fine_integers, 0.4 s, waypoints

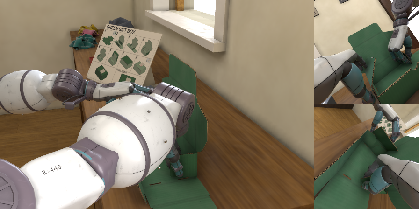R 690 -121 30, 28 -11 -95, 9 99 -9, 0, tips 21 45 153, 31 65 155, 5 59 150. L 652 93 96, 60 -19 -77, -74 23 -63, 94, tips 17 6 153, 29 -109 155, 6 -108 155. Base. Camera 407 -845 535, 28 88 -38, 95 -30 -1
68968,-12084,2967,1084,28516,-1427,0,2120,4524,15287,3108,6512,15471,507,5945,15007,65182,9322,9622,-15654,21229,-7605,9357,1703,577,15266,2860,-10884,15455,565,-10757,15454,0,0,0

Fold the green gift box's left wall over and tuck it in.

68899,-11975,2525,1017,28575,-1417,24,2666,7446,14074,2883,4806,14736,671,5143,14530,65301,9318,9507,-15647,21273,-7560,11666,1424,3036,14395,2916,-10941,15462,560,-10774,15451,1,5,1
